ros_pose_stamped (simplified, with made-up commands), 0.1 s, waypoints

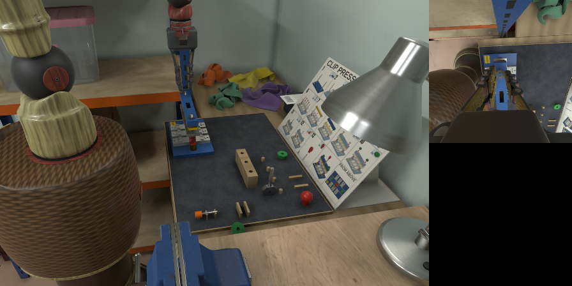R 361 276 143, 1 -1 -100, 100 4 1, 19. Camera 309 -720 551, 13 83 -55, 99 -15 0
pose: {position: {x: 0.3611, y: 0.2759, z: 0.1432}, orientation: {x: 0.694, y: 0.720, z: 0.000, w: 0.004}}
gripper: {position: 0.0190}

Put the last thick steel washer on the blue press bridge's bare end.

pose: {position: {x: 0.3611, y: 0.2769, z: 0.1390}, orientation: {x: 0.694, y: 0.720, z: 0.001, w: 0.002}}
gripper: {position: 0.0102}
